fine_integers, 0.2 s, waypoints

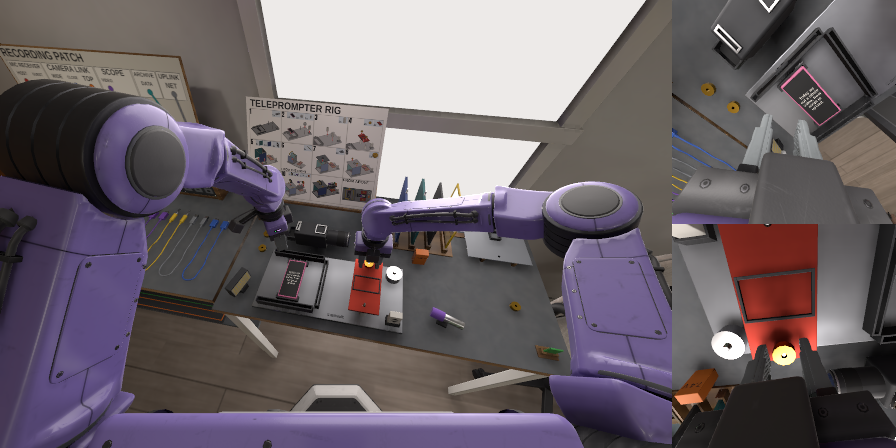R 491 -98 886, 0 0 -100, 10 99 0, 37. L 519 158 957, -1 1 -100, -91 -43 0, 29. Base. Head 0 52. Camera 126 0 1530, 62 0 -78, 0 -100 0
49080,-9842,88605,1603,31368,74,3709,51941,15846,95694,-26499,16826,133,2875,0,0,0,-2,8992

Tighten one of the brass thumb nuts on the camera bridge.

49064,-9863,88553,-2319,31349,53,3708,51932,15840,95709,-26497,16826,144,2875,-3,0,-3,3,8991
